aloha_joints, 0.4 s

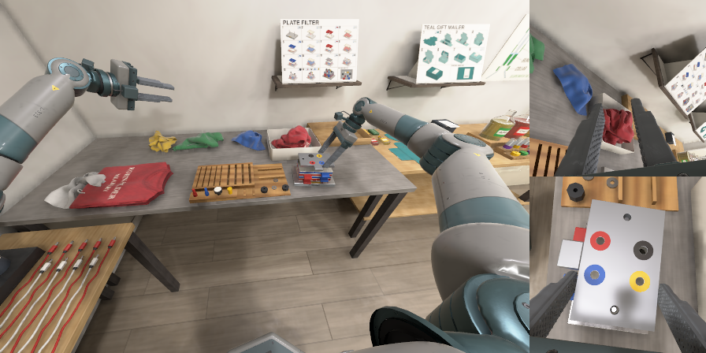R joints 82 57 -79 57 -72 82 -73, 707 -514 125, 14 40 -90, 94 -33 0, 100. L joints 87 27 -60 61 -78 49 -136, 907 91 416, 57 -74 -35, -3 -45 89, 34. Torso joints 679. Base. Head -18 41. Camera 138 -29 612, 72 -24 -66, -31 -95 0
[1.517, 0.479, -1.056, 1.070, -1.368, 0.847, -2.367, 0.27, 1.426, 0.998, -1.384, 1.003, -1.256, 1.433, -1.266, 0.78, 0.679, 0.000, 0.000, 0.000, -0.319, 0.712]

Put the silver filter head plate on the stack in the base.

[1.516, 0.480, -1.056, 1.072, -1.369, 0.847, -2.366, 0.27, 1.391, 0.995, -1.380, 0.992, -1.247, 1.405, -1.286, 0.70, 0.679, 0.000, 0.000, 0.000, -0.319, 0.712]
